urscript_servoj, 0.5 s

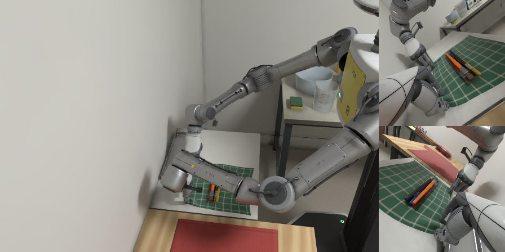R joints 54 23 -57 71 82 -57 -43, 677 0 796, 0 1 -100, 7 100 1, 10, tips 15 32 134, 17 69 136, 7 47 80, -11 43 71. L joints 46 30 -36 65 84 -78 -70, 687 186 797, 0 -1 -100, 6 100 -1, 6, tips 16 -35 134, 17 -68 136, 7 -47 80, -10 -44 71. Torso joints 763. Base. Camera 505 1108 1828, 14 -80 -59, -99 -13 -5
servoj([0.9454, 0.4023, -0.9978, 1.2389, 1.4259, -0.9962, -0.7522]) # right
rq_move(230) # right
set_thumb([0.015, 0.032, 0.134]) # right
set_index([0.017, 0.069, 0.136]) # right
set_middle([0.007, 0.047, 0.080]) # right
set_ring([-0.011, 0.043, 0.071]) # right
servoj([0.8062, 0.5308, -0.6201, 1.1428, 1.4678, -1.3581, -1.2189]) # left
rq_move(241) # left
set_thumb([0.016, -0.035, 0.134]) # left
set_index([0.017, -0.068, 0.136]) # left
set_middle([0.007, -0.047, 0.080]) # left
set_ring([-0.010, -0.044, 0.071]) # left
set_torso([0.763])
set_base([0.000, 0.000, 0.0000])

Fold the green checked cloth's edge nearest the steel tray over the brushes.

servoj([0.9467, 0.3918, -1.0037, 1.2208, 1.4220, -0.9954, -0.7567]) # right
rq_move(253) # right
set_thumb([0.016, 0.037, 0.135]) # right
set_index([0.017, 0.061, 0.136]) # right
set_middle([0.006, 0.047, 0.080]) # right
servoj([0.8087, 0.5259, -0.6245, 1.1373, 1.4623, -1.3571, -1.2172]) # left
rq_move(254) # left
set_thumb([0.017, -0.043, 0.134]) # left
set_index([0.017, -0.061, 0.135]) # left
set_base([0.000, 0.000, 0.0002])
